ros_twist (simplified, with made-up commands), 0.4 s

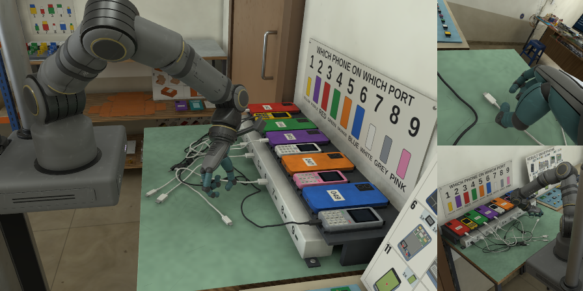R 406 -153 51, 22 -30 -93, -81 -59 0, 12, tips 14 22 91, 15 57 92, 5 37 62. Base. Camera 297 -776 502, 14 88 -46, 99 -15 1

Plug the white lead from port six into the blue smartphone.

twist: {linear: {x: -0.012, y: -0.011, z: 0.000}, angular: {x: 0.00, y: 0.00, z: -0.14}}
gripper: {position: 0.012}
thumb: {thumb_x: 0.000, thumb_y: 0.000, thumb_z: 0.000}
index: {index_x: 0.000, index_y: 0.000, index_z: 0.000}
middle: {middle_x: 0.000, middle_y: 0.000, middle_z: 0.000}
cmd_vel: {linear: {x: 0.000, y: 0.000}, angular: {z: 0.000}}
